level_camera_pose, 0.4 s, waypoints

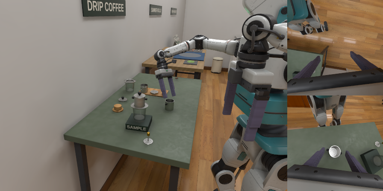R 170 472 1107, 25 87 -42, -64 -18 -75, 88. L 275 286 480, 0 100 0, 1 0 -100, 128. Base. Camera 564, 1 40 92, 100 -2 0
R543618527525587458436482425088 L569572370500600500501500400128 B500500500

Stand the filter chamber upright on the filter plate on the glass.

R543617526520595475473481406088
